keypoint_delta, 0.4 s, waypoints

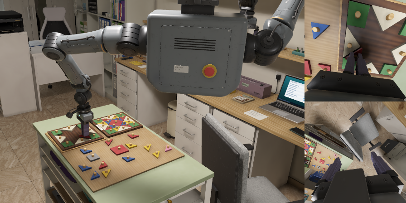R 459 335 1579, 0 100 0, 99 0 -17, 94. L -336 816 1496, -1 100 0, -58 -1 81, 11. Base. Camera 866, 1 39 92, 100 -2 0

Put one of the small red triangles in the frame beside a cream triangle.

L504511496506500491493500509 B500500500
